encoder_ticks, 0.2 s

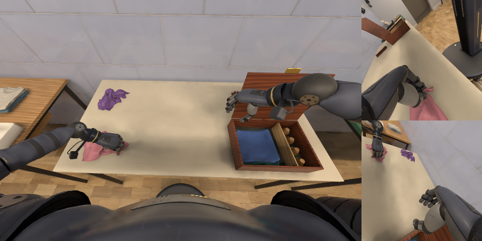R joints 96 80 -100 135 81 -48 17, 406 -212 306, -1 6 -100, 74 67 3, 45, tips 15 17 124, 21 77 125, 4 77 125, -13 78 122, -28 79 109. L joints 23 69 -57 92 110 -54 -95, 361 341 31, 0 1 -100, 5 100 1, 0, tips 13 -35 124, 19 -50 125, 2 -48 125, -12 -47 122, -28 -49 109. Torso joints 809. Base. Head 0 57. Camera 121 1 706, 54 0 -84, 0 -100 0
3146,2962,912,3585,2968,1498,2238,45,15,17,124,21,77,125,4,77,125,-13,78,122,-28,79,109,2307,2837,1394,3096,3300,1429,971,0,13,-35,124,19,-50,125,2,-48,125,-12,-47,122,-28,-49,109,809,0,0,2048,2048,2699

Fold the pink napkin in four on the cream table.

3122,2958,905,3580,2939,1544,2298,45,15,17,124,21,77,125,4,77,125,-13,77,122,-28,79,109,2315,2865,1407,3136,3308,1424,1006,0,18,-64,112,19,-34,118,5,-39,120,-12,-47,122,-28,-49,109,809,0,0,2048,2048,2699
